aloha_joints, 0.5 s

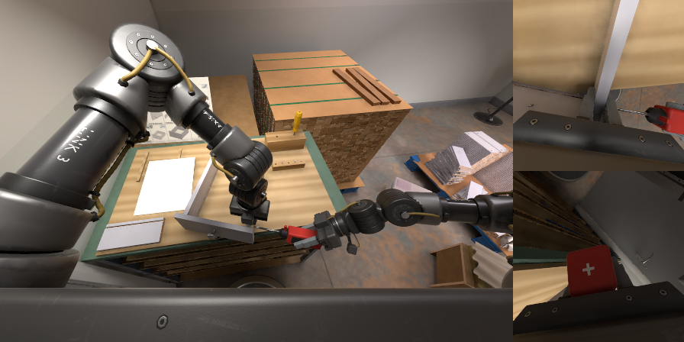R joints 61 59 -104 129 -24 3 -105, 294 -136 939, -13 81 -57, -87 18 45, 42. L joints 105 -8 -124 120 -51 -4 21, 350 19 955, 0 0 -100, -19 -98 0, 15. Torso joints 825. Base. Head 0 52. Camera 126 1 1514, 61 0 -79, 0 -100 0
[1.829, -0.145, -2.171, 2.094, -0.892, -0.070, 0.369, 0.13, 1.065, 1.035, -1.813, 2.248, -0.423, 0.058, -1.828, 0.38, 0.825, 0.000, 0.000, 0.000, 0.000, 0.909]

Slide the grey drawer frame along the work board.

[1.828, -0.144, -2.172, 2.098, -0.892, -0.073, 0.376, 0.00, 1.066, 1.057, -1.813, 2.253, -0.429, 0.070, -1.835, 0.29, 0.825, 0.000, 0.000, 0.000, 0.000, 0.909]
